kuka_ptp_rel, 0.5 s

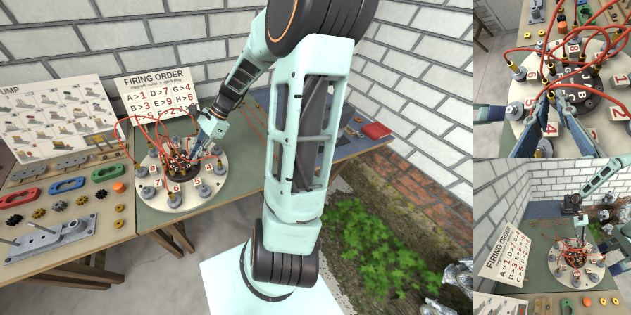R joints 29 24 22 113 31 61 -126, 435 93 105, -10 61 -79, 99 16 -1, 16. Torso joints 306. Base. Camera -8 105 588, 60 -25 -76, -38 -92 0

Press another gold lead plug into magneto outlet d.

PTP_REL {A1 -0.33, A2 0.99, A3 -0.15, A4 0.74, A5 -0.35, A6 -1.67, A7 -0.36}
GRIP(0.0)
